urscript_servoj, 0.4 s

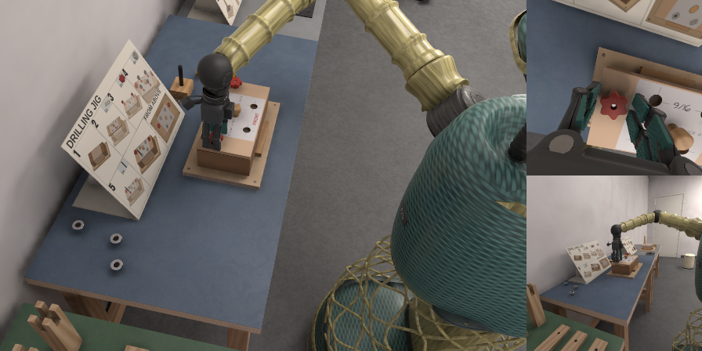R joints 117 52 62 113 -78 -78 65, 684 -245 135, 1 -1 -100, -16 -99 1, 54. Torso joints 590. Base. Camera 560 636 1115, -2 -61 -79, -99 -7 7
servoj([2.0424, 0.9058, 1.0741, 1.9698, -1.3591, -1.3614, 1.1292])
rq_move(132)
set_torso([0.590])
set_base([0.000, 0.000, 0.0000])

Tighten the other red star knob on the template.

servoj([2.0026, 0.9192, 1.1242, 1.9734, -1.3840, -1.3846, 0.3262])
